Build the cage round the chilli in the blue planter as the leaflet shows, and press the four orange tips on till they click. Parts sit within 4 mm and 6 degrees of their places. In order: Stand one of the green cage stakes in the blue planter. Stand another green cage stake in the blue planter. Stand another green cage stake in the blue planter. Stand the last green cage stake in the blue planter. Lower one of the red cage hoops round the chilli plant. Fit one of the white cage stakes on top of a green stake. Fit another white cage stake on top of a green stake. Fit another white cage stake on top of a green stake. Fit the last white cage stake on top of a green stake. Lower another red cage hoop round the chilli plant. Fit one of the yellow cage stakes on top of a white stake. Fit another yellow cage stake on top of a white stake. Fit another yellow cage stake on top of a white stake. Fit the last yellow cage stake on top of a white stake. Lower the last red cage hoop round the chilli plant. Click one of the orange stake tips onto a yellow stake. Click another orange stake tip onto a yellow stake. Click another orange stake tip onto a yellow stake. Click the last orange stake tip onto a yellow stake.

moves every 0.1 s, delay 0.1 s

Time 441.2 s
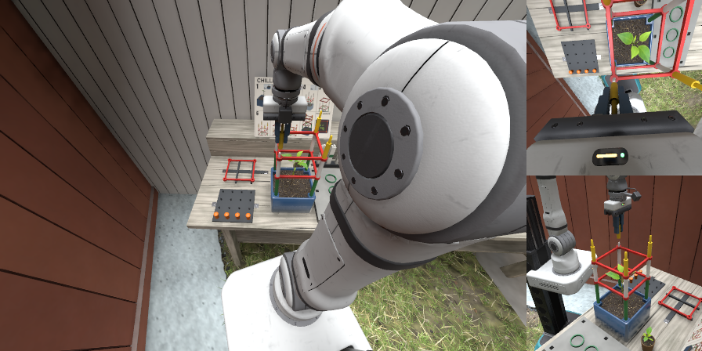C547 R515585360500600500600500498014e526515269 E482548

R500515500
R500512499
R500510500
R500509500
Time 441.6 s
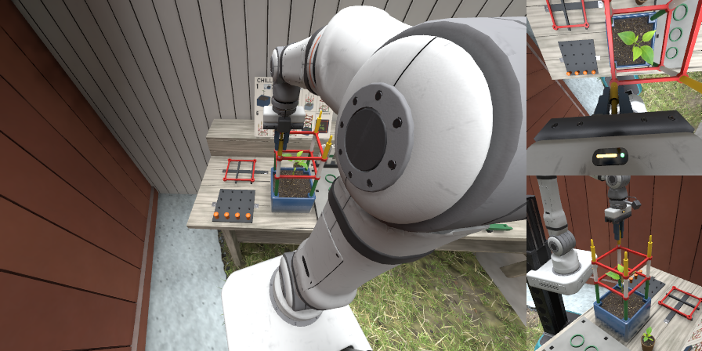C547 R515591361500600500600500498014e526515270 E482548

R500506500
hold
hold
hold
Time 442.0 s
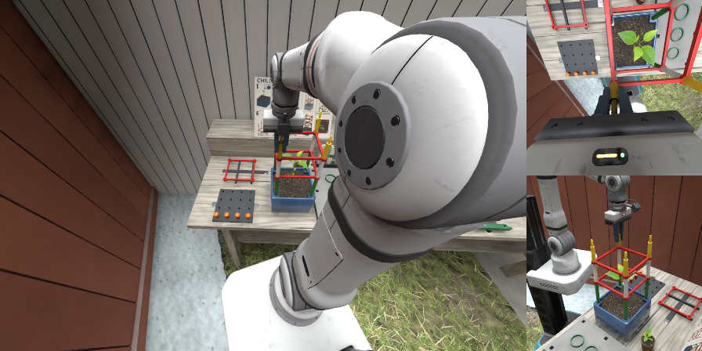C547 R515593361500600500600500498014e526515271 E482548

R500500500
hold
hold
hold
R500500500500500500517
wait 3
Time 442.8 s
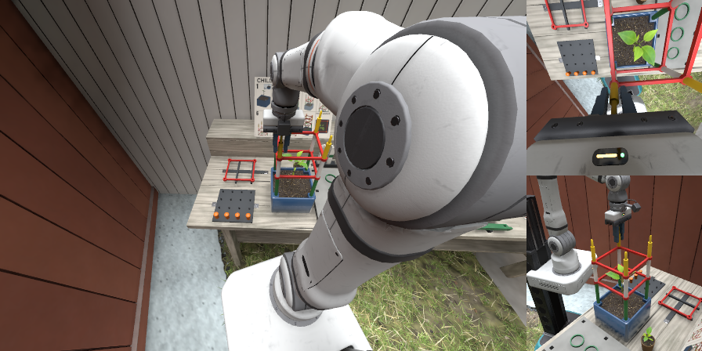C547 R515593361500600500600500498026e526515271 E482548

R500497500
R500491500
R500482500
R500472500
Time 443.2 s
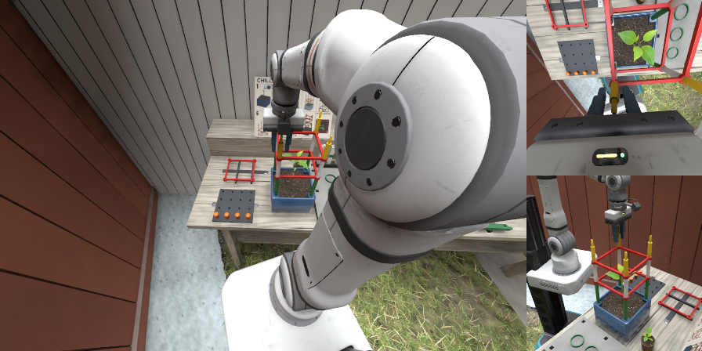C547 R515592360500600500600500498031e526515270 E482548

R500465501
R499462503
R496466509500500500486
R490476519
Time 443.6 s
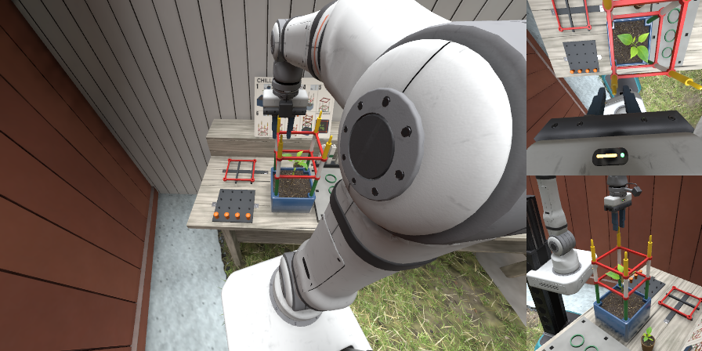C547 R515578361500600500600500498031e526515269 E482548

R484489530
R479505539
R477517543500501500500
R477524543500501500500
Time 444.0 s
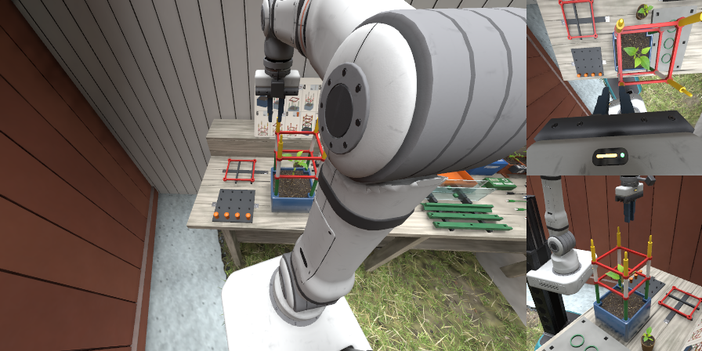C547 R509572372500600500600500498017e524515281 E482548

R477527542
R478529541
R479529540
R480528538
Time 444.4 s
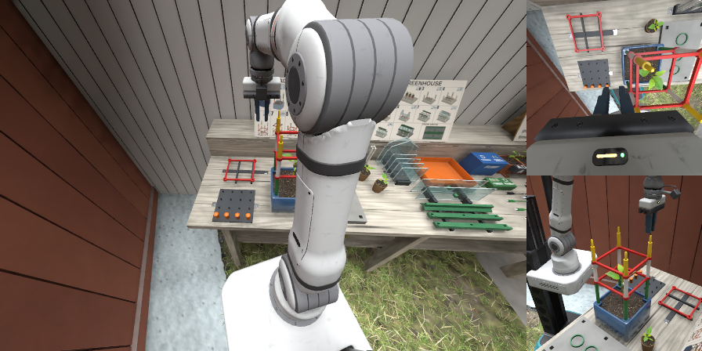C547 R499583390500600499600500497017e520519301 E482548

R482530534
R485536528501501500500
R488543521
R492549515
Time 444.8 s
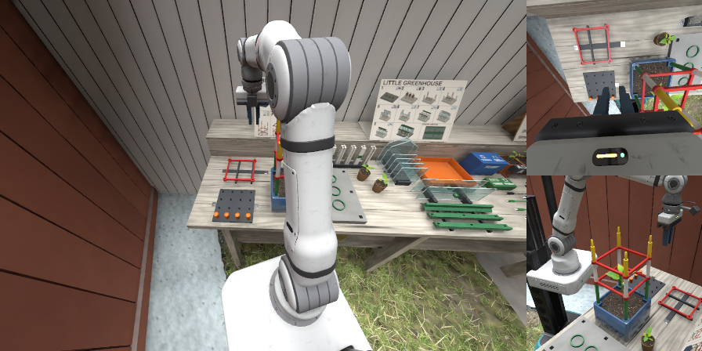C548 R491596405500600500600500497017e515525316 E482548

R495552510
R496553507
R497554505
R498554504500501500500
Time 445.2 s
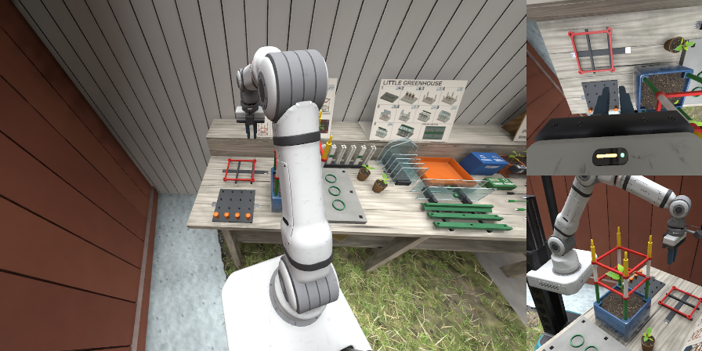C547 R488618410500600500600500497017e512530325 E482548

R498554503
R499554503
R499554502
R500554501
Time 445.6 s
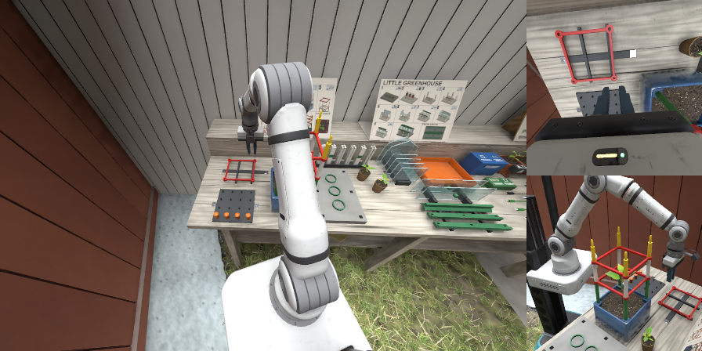C547 R488641412501600499600499496017e509537334 E482548

R499552500
R500548500
R500540500
R500529500
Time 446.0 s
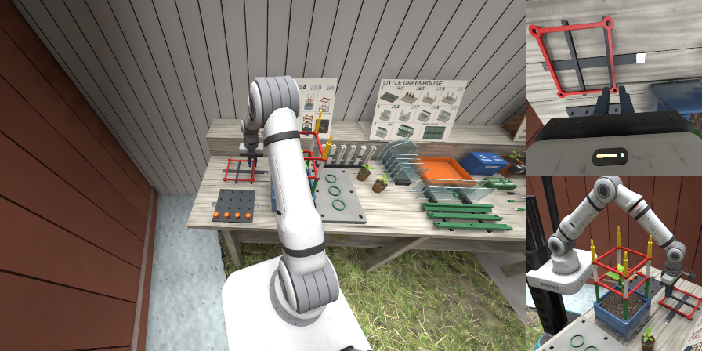C547 R487664412501600499600499496017e506546344 E482548

R500517500501501500500
R500507500
hold
hold
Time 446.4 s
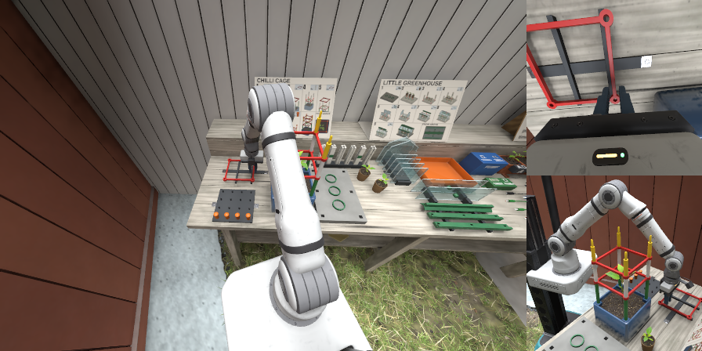C547 R487672412501600500600499495017e505550347 E482548

R500504499
R499510499500499500500
R499514500
R499514501
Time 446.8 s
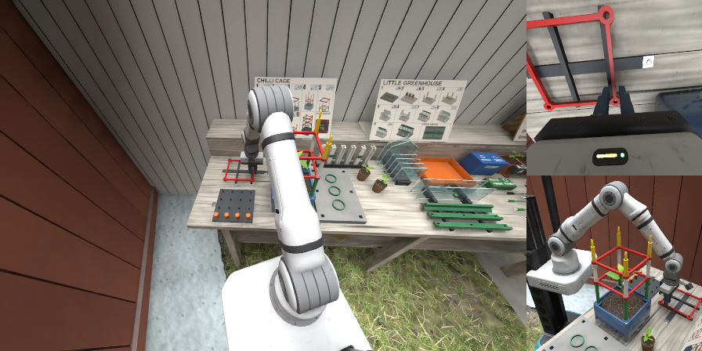C547 R487675412501600500600499496017e505551348 E482548

R500512500
R500510499
R500505500
R500502500
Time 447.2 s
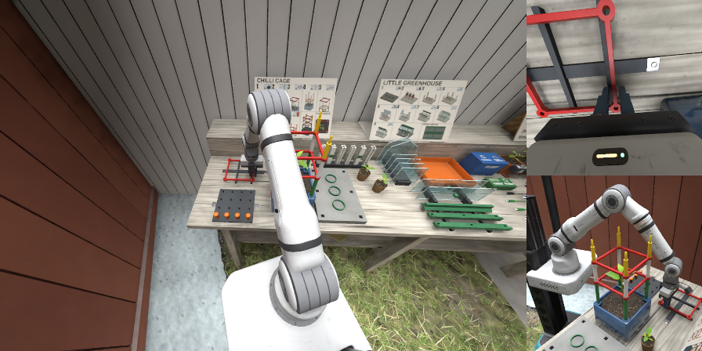C547 R487680412501600500600499496017e504554350 E482548

hold
R500500500500500500483
hold
hold
hold
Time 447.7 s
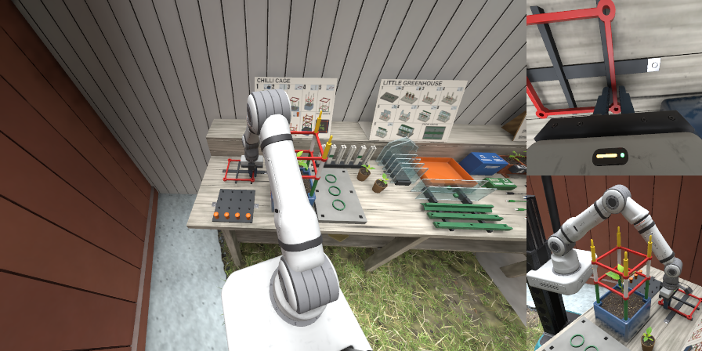C547 R487680412501600500600499496014e504555351 E482548

hold
hold
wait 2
R501491499
R501481500
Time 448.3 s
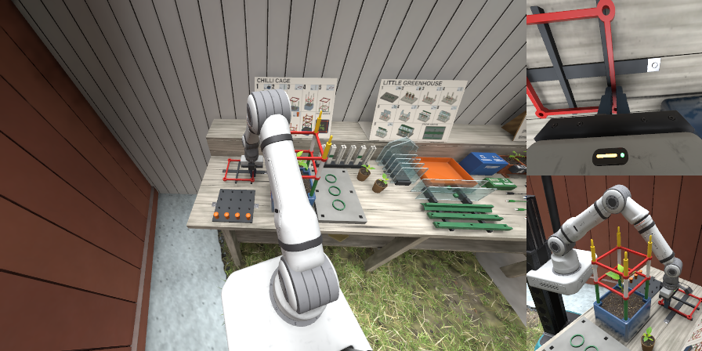C547 R487680412500600500600500496007e504555351 E482548

R500468500
R500458500
R500449500
R501445500
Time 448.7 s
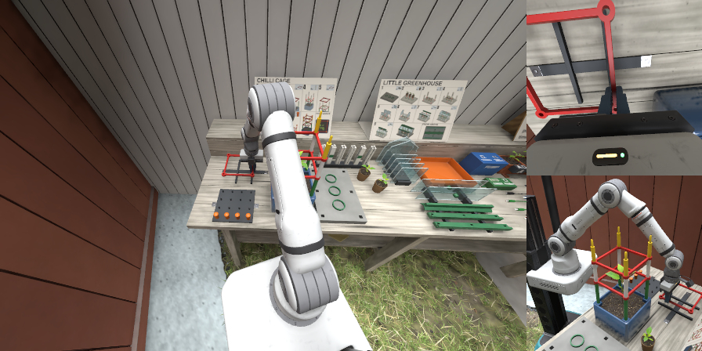C548 R487668412501600500600499496007e506548345 E482548

R501444499
R501445499
R502445499
R502445499
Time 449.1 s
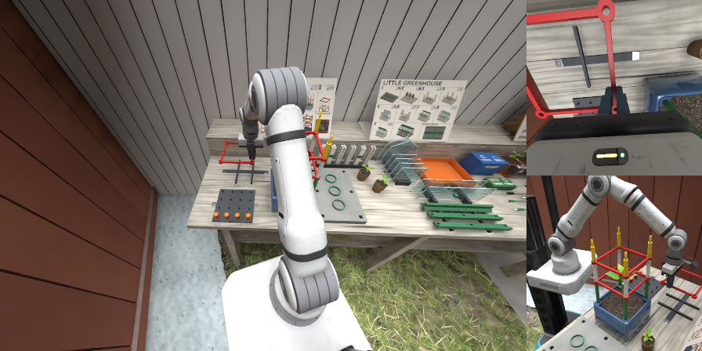C547 R488645412501600500600499496007e509538335 E482548

R503445498499499501500
R503445498
R505445497500500500500
R506445497
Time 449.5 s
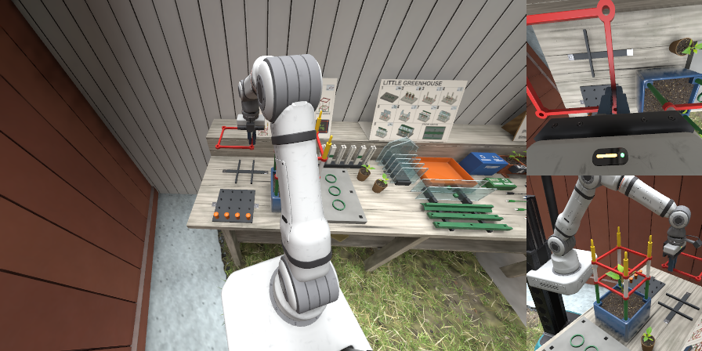C547 R489621411500600500600500497007e512532327 E482548

R507445496
R508446495
R510447493
R513447492
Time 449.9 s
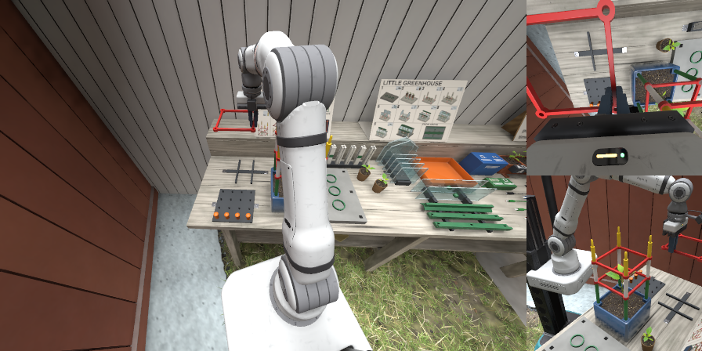C547 R492598409500600500600500496007e514527320 E482548

R517450489
R522454486
R530464481
R536473476
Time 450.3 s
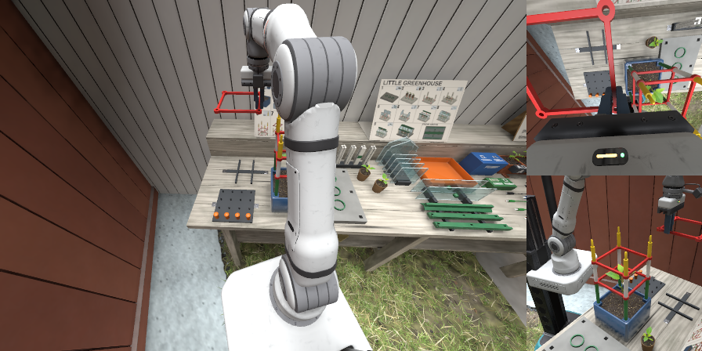C548 R499577404500600500600500496007e518524314 E482548

R541479473
R543481472500499500500
R543481472
R544482472
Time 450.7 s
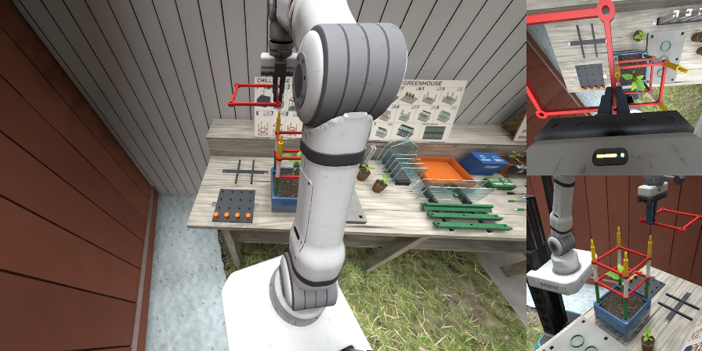C547 R515567394500600500600500497007e523519302 E482548

R544484471
R545487471
R545495471
R544504472
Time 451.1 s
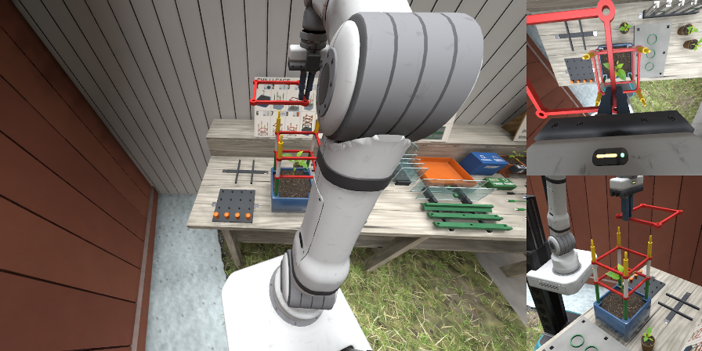C547 R534560381500600501600500497007e527516290 E482548

R535516478
R524525485
R513526492
R505520497
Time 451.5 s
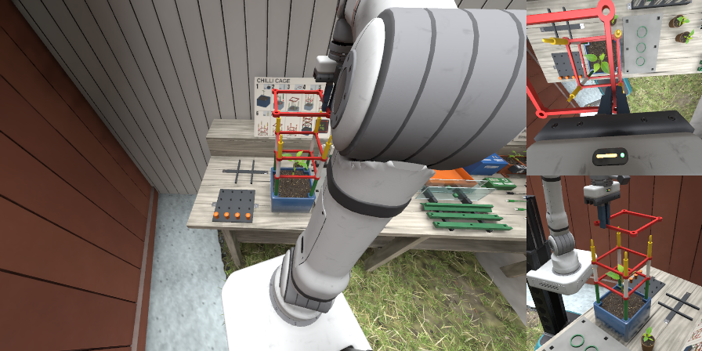C547 R549566372500600500600500497007e528515282 E482548

R501511499
hold
hold
hold
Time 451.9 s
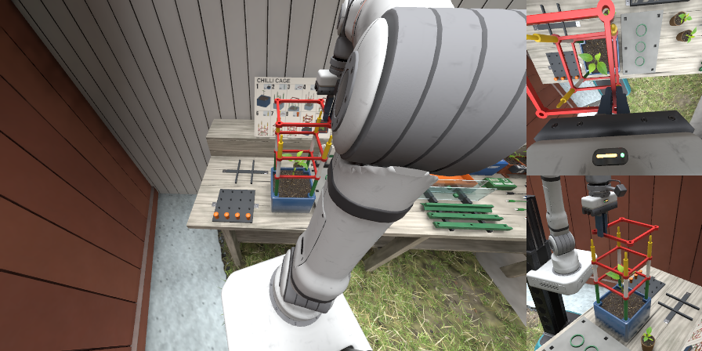C547 R550571371500600500600500497007e528515281 E482548

R503505497
R505510493
R505514493
R503515495500499500500
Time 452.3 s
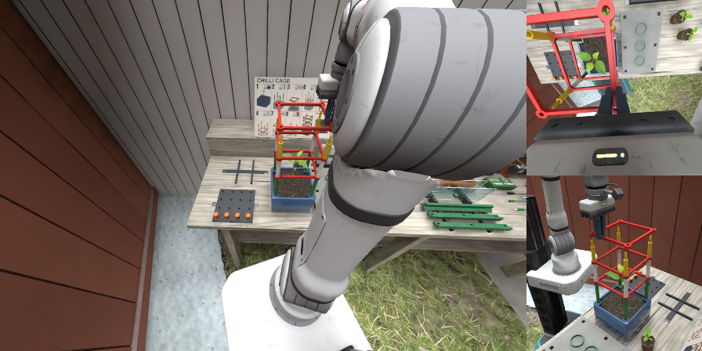C547 R552574369500600500600500497007e527515280 E482548

R502514498
R501512499
R500511499
R500511500
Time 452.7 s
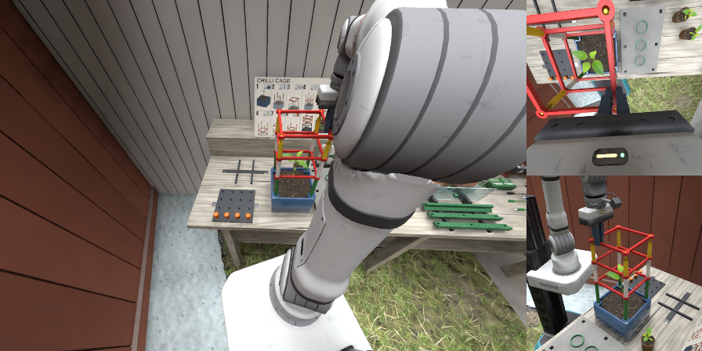C547 R552580368500600500600500498007e527515279 E482548

R500510500
R500509500
R500505500
R500502500
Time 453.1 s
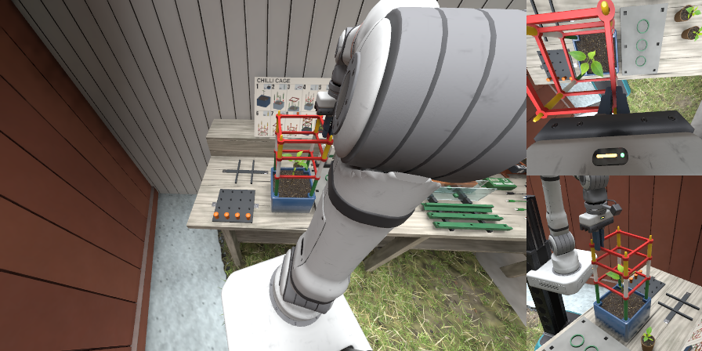C547 R552584368500600500600500498007e527515279 E482548

hold
hold
R500500500
hold
hold
hold
R500500500500500500511
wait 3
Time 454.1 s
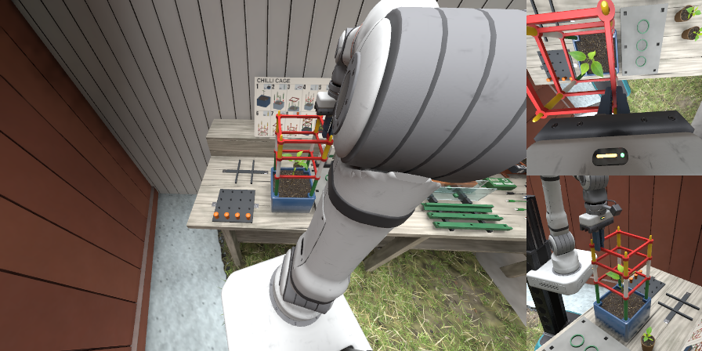C547 R552584368500600500600500498012e527515279 E482548

hold
hold
R500497500
R500490500
R499480500
